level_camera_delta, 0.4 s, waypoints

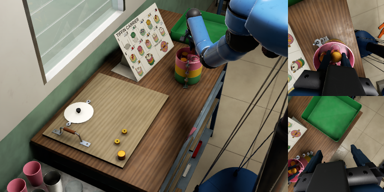R 513 974 1710, -13 91 40, 95 0 31, 94. L 280 1093 1546, 14 99 9, 54 0 -84, 35. Base. Camera 2122, 0 68 73, 100 0 0

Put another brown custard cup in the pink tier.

R500500500 L505521504501499500497 B500500500
